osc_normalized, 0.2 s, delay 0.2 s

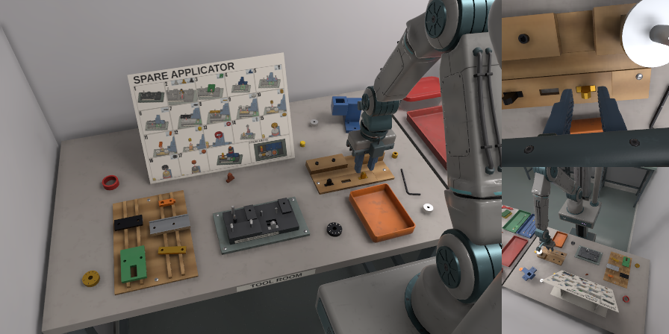R 506 -49 847, 0 0 -100, -1 -100 0, 28. Base. Camera -194 429 1677, 68 -16 -72, -25 -97 -2

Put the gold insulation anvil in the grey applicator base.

[-0.005, -0.003, -0.034, 0.000, 0.000, 0.000, 0.50, 0.000, 0.000, 0.000]
